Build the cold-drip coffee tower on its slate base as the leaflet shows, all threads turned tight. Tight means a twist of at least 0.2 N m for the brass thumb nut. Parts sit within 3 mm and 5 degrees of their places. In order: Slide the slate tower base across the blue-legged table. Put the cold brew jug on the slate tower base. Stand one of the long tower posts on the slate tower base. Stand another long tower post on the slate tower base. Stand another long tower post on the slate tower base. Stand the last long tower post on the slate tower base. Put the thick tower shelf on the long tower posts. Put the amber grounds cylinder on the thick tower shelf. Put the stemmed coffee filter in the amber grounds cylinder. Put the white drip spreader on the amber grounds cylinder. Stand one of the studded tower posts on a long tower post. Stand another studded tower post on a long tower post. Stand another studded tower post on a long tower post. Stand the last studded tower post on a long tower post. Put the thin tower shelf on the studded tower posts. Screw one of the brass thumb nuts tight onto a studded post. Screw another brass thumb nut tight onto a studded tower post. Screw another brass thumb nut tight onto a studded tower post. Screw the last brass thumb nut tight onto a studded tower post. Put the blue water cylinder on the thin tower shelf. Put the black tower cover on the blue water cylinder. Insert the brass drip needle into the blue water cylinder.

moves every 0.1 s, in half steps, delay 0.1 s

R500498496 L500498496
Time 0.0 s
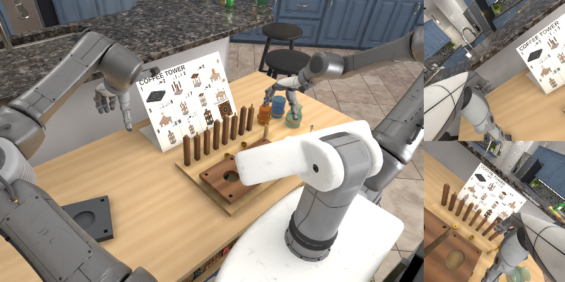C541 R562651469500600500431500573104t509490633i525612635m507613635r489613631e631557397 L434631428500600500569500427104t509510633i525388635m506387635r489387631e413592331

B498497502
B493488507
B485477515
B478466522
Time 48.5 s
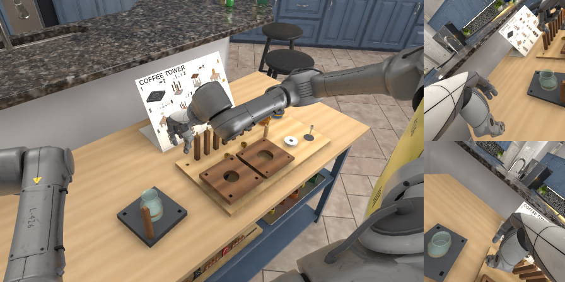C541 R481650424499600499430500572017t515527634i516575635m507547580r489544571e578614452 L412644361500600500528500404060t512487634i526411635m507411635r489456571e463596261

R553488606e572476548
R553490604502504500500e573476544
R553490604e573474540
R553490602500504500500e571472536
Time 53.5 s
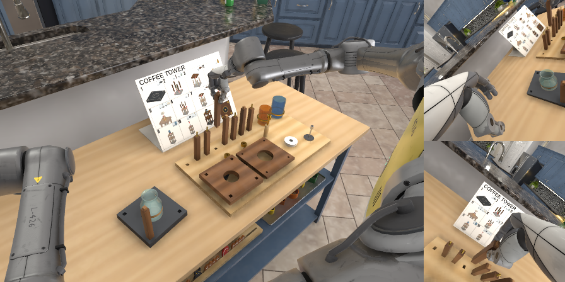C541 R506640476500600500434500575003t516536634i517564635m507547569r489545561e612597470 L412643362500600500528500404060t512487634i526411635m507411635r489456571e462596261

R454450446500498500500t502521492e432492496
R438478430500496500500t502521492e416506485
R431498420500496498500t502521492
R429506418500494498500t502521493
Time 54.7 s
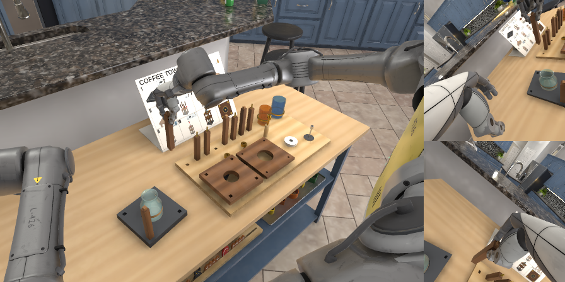C541 R465638430500600500428501570004t516537634i517565635m507548568r489546560e561603448 L412644361500600500528500404060t512487634i526411635m507411635r489456571e463596261

R431510420500496502500t502520493e426496434
R431512418502494502500t502521492e428490432
R433512420t502521492e432488426
R432514422500496502500t502521492e437490420
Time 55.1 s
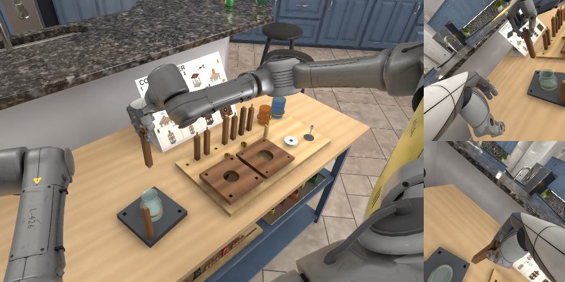C541 R449641412501600500426501567004t516536634i517565635m507548568r489546560e546601433 L412644361500600500528500404060t512487634i526411635m507411635r489456571e462596261

R436526426500496502500t502521493e445496416
R442544432500494502500t502520493e455502417
R458568451t502520493e472514427
R477586471t502521492
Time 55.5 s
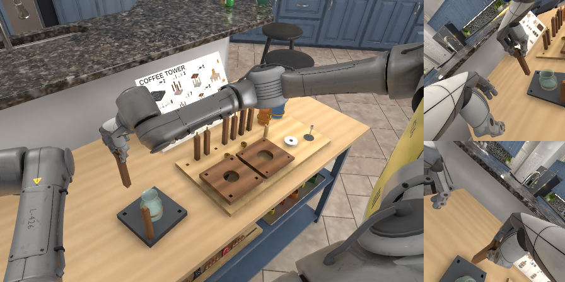C541 R435648397502600500424501565004t516536634i517565635m507548568r489546560e536601416 L412643361500600500528500404060t512487634i526411635m507411635r489456571e462596261

R494588490t502521492
R502578498t502521492
R504560502t502521493
R504540504t502520493
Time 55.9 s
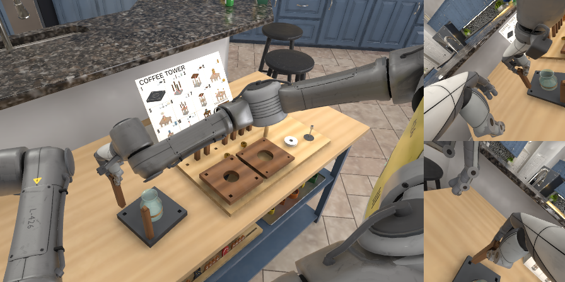C541 R433666394501600500424501565004t516536634i517565635m507548568r489546560e536608409 L412644362500600500528500404060t512487634i526411635m507411635r489456571e462596261

R504520502t502520493
Rt502521492
Rt502521492
Rt502521493
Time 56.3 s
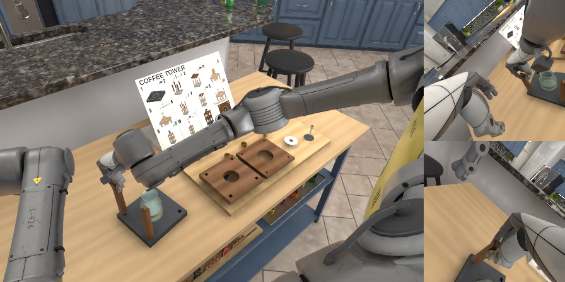C541 R433670394501600500424500564004t516536634i517565635m507548568r489546560e537609408 L412644361500600500528500404060t512487634i526411635m507411635r489456571e462596261

R504498502500500502500t502521493
R504498500t502521493
Rt502521492
Rt502521492
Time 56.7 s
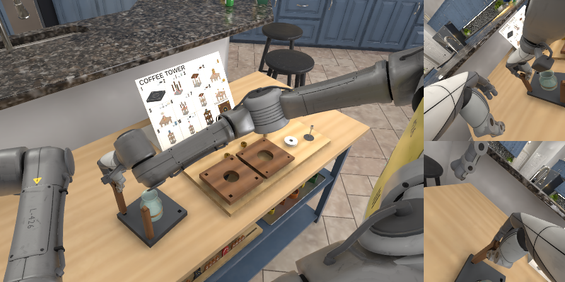C541 R433670395500600500424500565004t516536634i517565635m507548568r489546560e537609409 L412644361500600500528500404060t512487634i526411635m507411635r489456571e462596261

Rt502521492
Rt502521493
Rt502520493
Rt502521493
Rt502521492
Rt502521492
Rt502521492
R508496502t502521492
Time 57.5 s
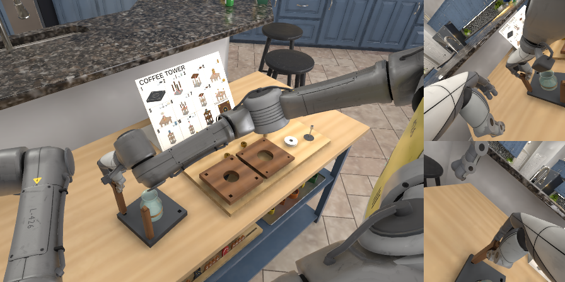C541 R433670394500600500424500565004t516536634i517565635m507548568r489546560e537609409 L412644361500600500528500404060t512487634i526411635m507411635r489456571e462596261

Rt502521493
Rt502520493
Rt502520493
Rt502521492
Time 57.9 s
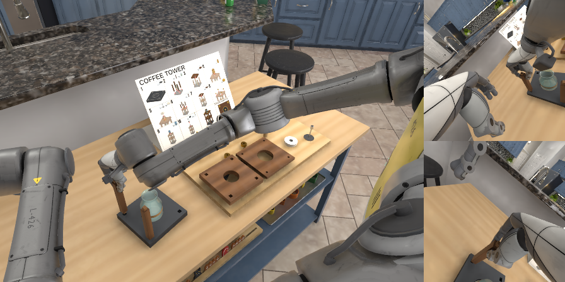C541 R433670395500600500424500565004t516536634i517565635m507548568r489546560e537610409 L412644361500600500528500404060t512487634i526411635m507411635r489456571e462596261

Rt502521492
R504502500500502500500t502521492
R504506500500504502500t502521493
R504510500t502520493
R504510500t502521493
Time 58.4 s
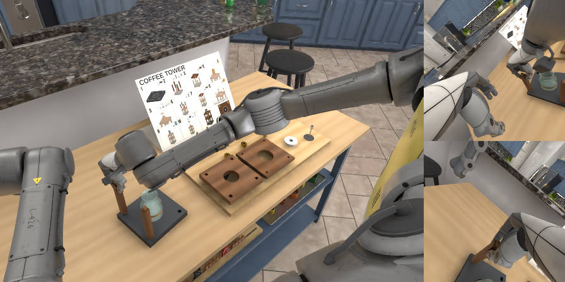C541 R433672395499600500425499566004t516536634i517565635m507548568r489546560e538610408 L412644361500600500528500404060t512487634i526411635m507411635r489456571e462596261

R504508500t502521492
R504508500t502521492
R506508500t502521492
R504508500t502521493
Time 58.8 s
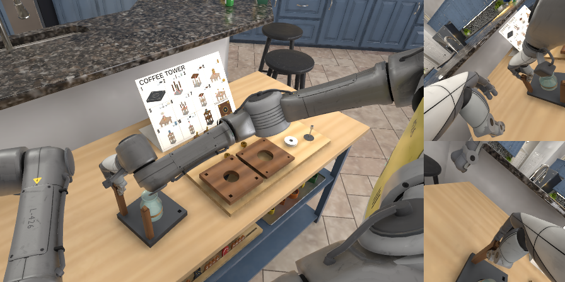C541 R433674395499600500425499566004t516536634i517565635m507548568r489546560e538611407 L412644361500600500528500404060t512487634i526411635m507411635r489456571e462596261

R504506500t502521493
Rt502520493
Rt502520493
Rt502521492
Rt502521492
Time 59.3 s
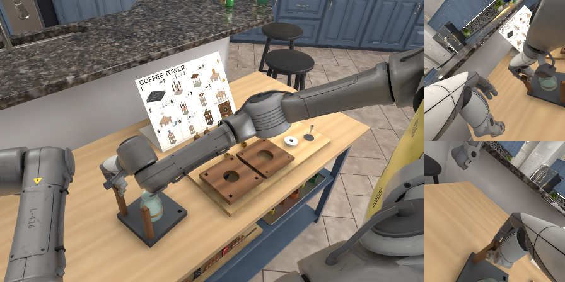C541 R433674395499600500425499566004t516537634i517565635m507548568r489546560e538611407 L412644361500600500528500404060t512487634i526411635m507411635r489456571e462596261

Rt501513496i502488496
R504498502t500502500i500498500
R504496502t500499500i500501500
R504496500
R504496500t500499500
